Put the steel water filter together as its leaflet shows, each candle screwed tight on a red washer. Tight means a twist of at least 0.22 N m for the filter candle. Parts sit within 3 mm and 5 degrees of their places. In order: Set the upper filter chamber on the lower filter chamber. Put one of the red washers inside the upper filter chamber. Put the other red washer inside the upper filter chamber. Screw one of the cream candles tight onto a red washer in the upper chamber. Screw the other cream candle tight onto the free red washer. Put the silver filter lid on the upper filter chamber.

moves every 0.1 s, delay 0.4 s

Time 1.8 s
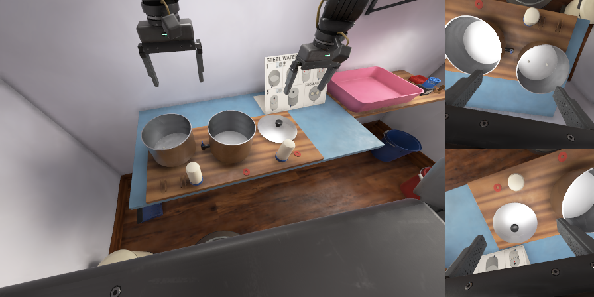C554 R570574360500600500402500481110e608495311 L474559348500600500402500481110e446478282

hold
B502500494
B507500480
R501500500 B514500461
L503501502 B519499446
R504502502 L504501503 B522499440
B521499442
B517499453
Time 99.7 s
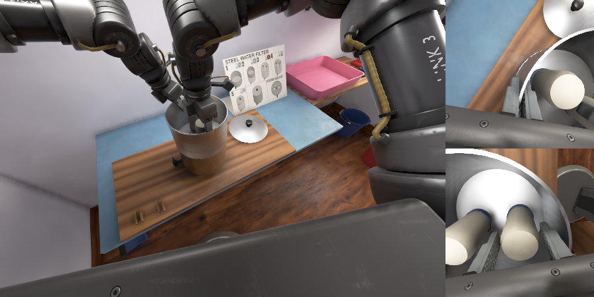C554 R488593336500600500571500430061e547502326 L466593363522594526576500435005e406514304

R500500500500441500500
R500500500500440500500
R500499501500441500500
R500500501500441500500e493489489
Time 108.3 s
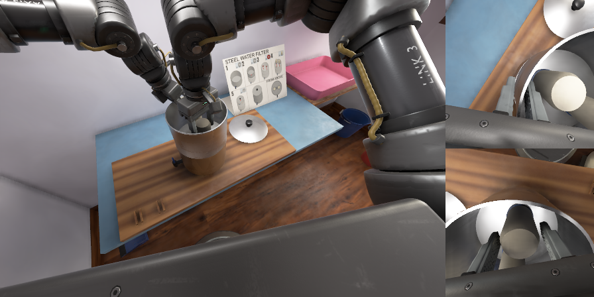C554 R488593336500600500435500424062e547508330 L466594364522594526576500434016e407514304

R504452502500497500500 L498458495499497499500
R510452510500495500500 L491456488496491500500e501472483
R518461520500495500495e511472480 L485459480493484500500e498472481
R528474531500495500500e515478485 L477465471490477499500e490475478
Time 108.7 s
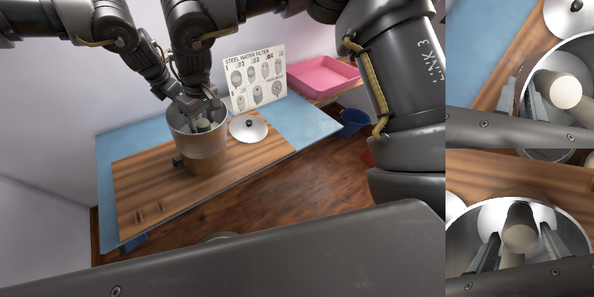C554 R488588336500600500435500424062e548500324 L466589364522594526576500435016e407510302

R534486538500494500500 L472470464488473499540
R538500541500493500500 L467477458488471500540
R538510542500493500500 L465483456488470501540e481480471
R538519541500494499500 L464489455489470502536e482478466
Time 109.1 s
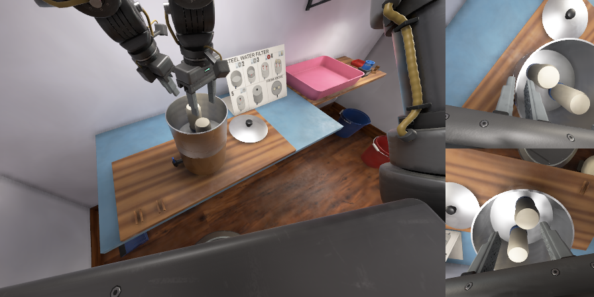C554 R493570341500600500440500420057e553489317 L462572358519595523585496447016e405499295

R537524539501494499500 L463492454489470503500e483479465
R535528538501494500500 L463497452490469503500e483482465
R533531536501494500500e515524519 L463502452491469504500e480488468
R532535535500494500500e513529521 L465510455492472504500e477498475
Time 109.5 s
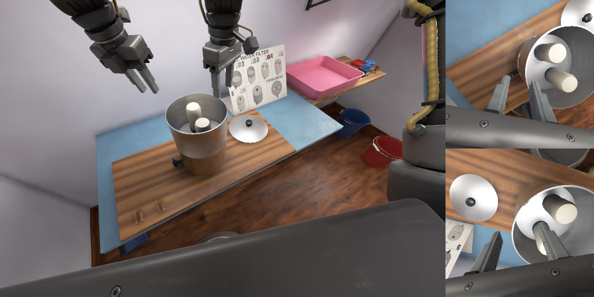C554 R508571358499600499448499415057e560492320 L449563342512598514599490487045e398491283

R530539534500493500500e513534522 L469517460493476504500e476506481
R527542531501493500500e510535520 L478521474495485503500
R525545527501494499500e509538519 L488520486497493501500
R522548524501494500500e507539518 L496513494
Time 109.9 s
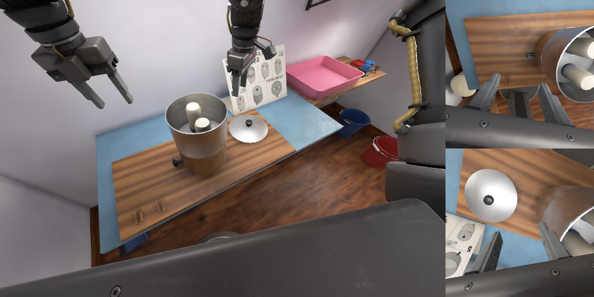C554 R522582373500600500455500411057e565502328 L434562323504600505595495530060e389487270

R519552520500494500500e507544517
R513553513500495500500e505542514
R508553507501496500500e503542513
R502542503501497500500e503532508
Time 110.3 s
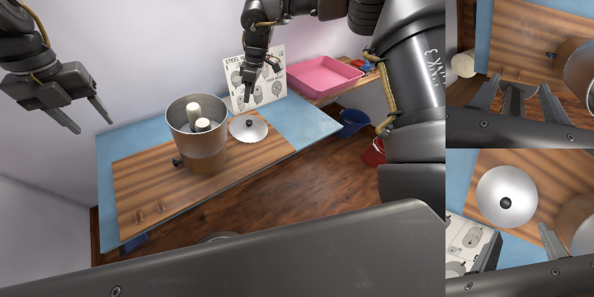C554 R533600385500600500464500407057e569517336 L426569313501600500588500547060e383490268

R500531501
R499515500
hold
hold
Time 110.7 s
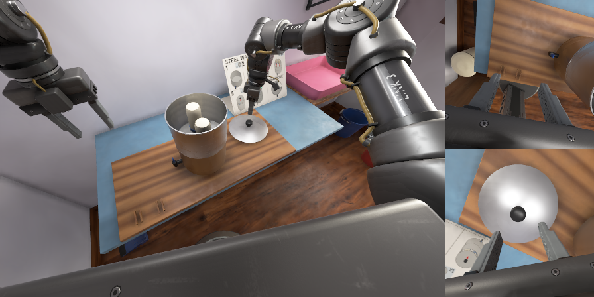C554 R538621390500600500470500405057e570533341 L426570313500600500588500547060e383490268

hold
hold
R501508501
R501517501
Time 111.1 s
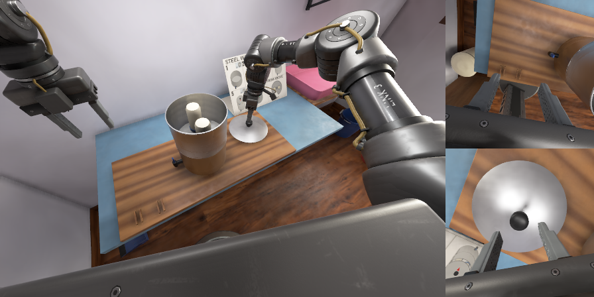C554 R538627390500600500471500404057e570536341 L426570313500600500588500547060e383490268

R501528500
R500532500
R501529500
R500520500
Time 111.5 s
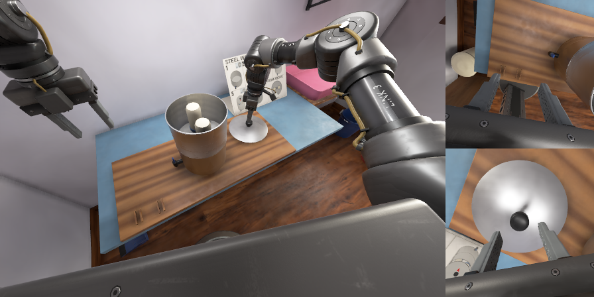C554 R538630391500600500471500404057e570538342 L426570313500600500588500547060e383490268

R500509499
hold
hold
hold
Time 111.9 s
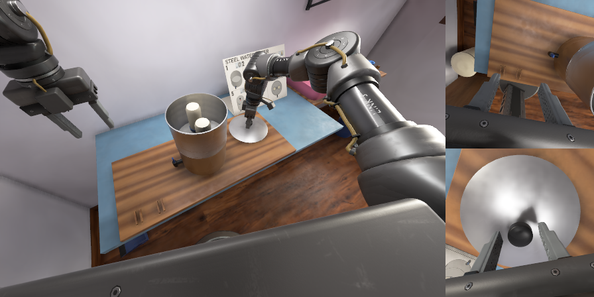C554 R538641390500600500471500404057e569546342 L426570313500600500588500547060e383490268

R500500501500500500469
hold
R500500500
hold
hold
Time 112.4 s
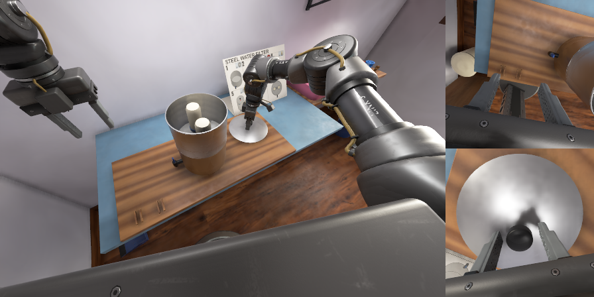C554 R538642390500600500471500404057e569546343 L426570313500600500588500547060e383490268

hold
hold
hold
R500490500
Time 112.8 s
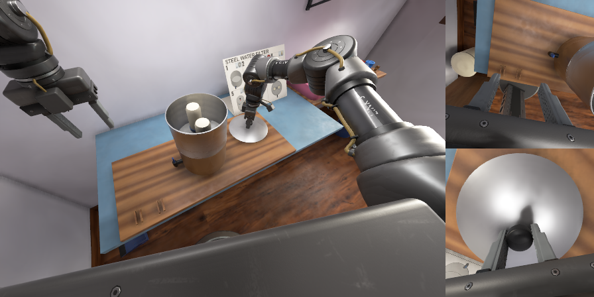C554 R538642390500600500471500404035e569546343 L426570313500600500588500547060e383490268

R500479500
R500462500
R500450499
R500442499
R500442499
R500442499
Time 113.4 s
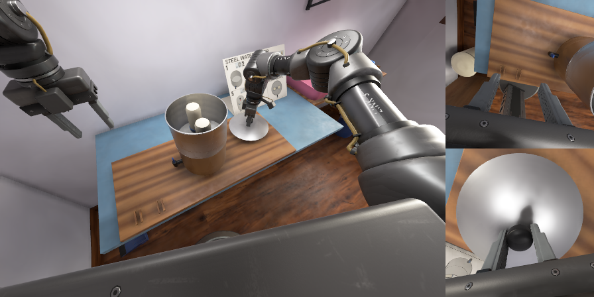C554 R538635390500600500471500404035e570541342 L426570313500600499588500547060e383490267

R500441500
R498442498e489462488
R495442497e485460485
R491442493e483459482
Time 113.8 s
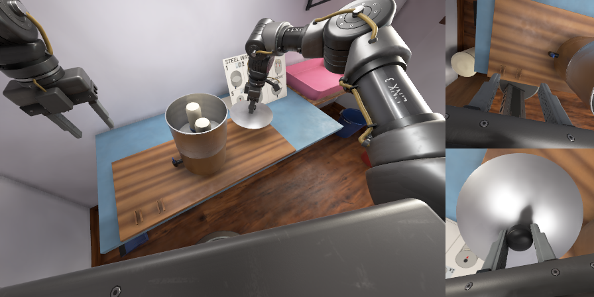C554 R538611390500600500471500404035e571527339 L426570313500600499588500547060e383490268

R486446488e482462481
R479450483e481465480
R473454478e480467478
R467461473e481470478
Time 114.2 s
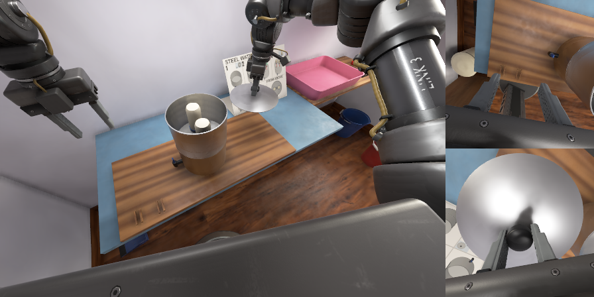C554 R537588389500600500471500404035e566512334 L426570313500600499588500547060e383490268

R463468470e481473478
R460476467e483478481
R458483466e484484484
R456489464e484487486
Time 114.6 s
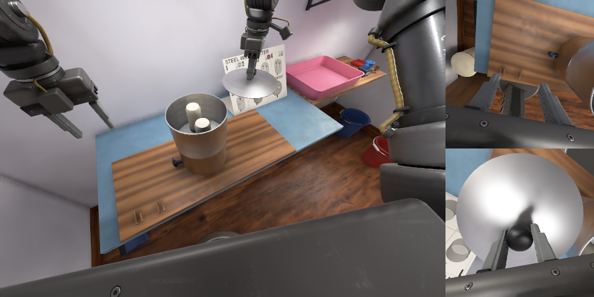C554 R526569381500600500471500404035e559498325 L426570313500600499588500547060e383490268

R455495464e483489486
R455500463e482494489
R455504463e481499493
R457510465e481504497
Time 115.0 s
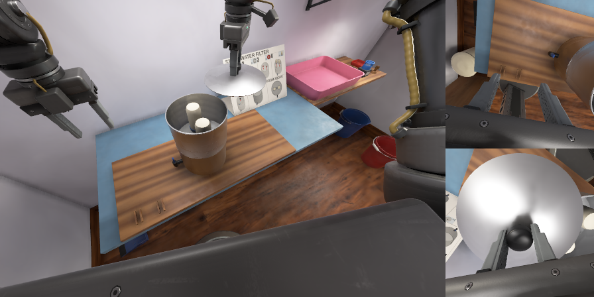C554 R509562367500600500471500404035e552491318 L426570313500600499588500547060e383490268

R461515469
R471517477
R482515485
R492510493
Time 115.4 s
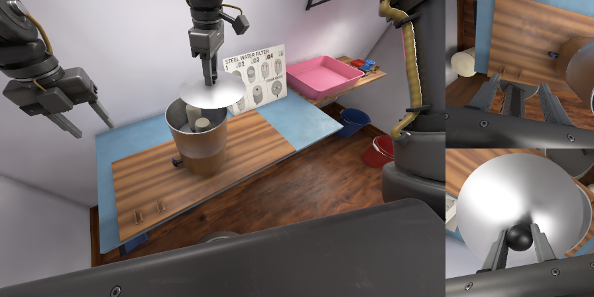C554 R492563353500600500471500404035e544489315 L426570313500600500588500547060e383490268

hold
hold
hold
hold
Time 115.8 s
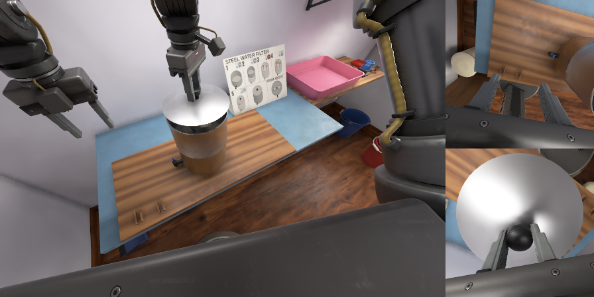C554 R483570346500600500471500404035e539493316 L426570313501600500588500547060e383490268

R500504501
R500509501
R501513500
R501512500
R500510500
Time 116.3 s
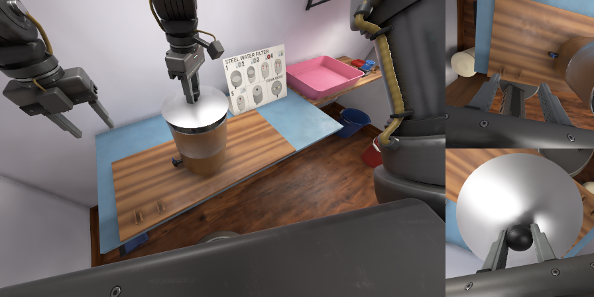C554 R483570346500600500471500404035e539493316 L426570313500600500588500547060e383490268

R500507499
R500504499
hold
hold
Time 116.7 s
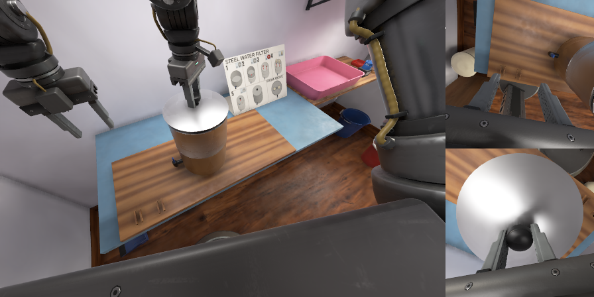C554 R483575346500600500471500404035e540496319 L426570313500600500588500547060e383490268

R500500500500500500525
hold
hold
hold
hold
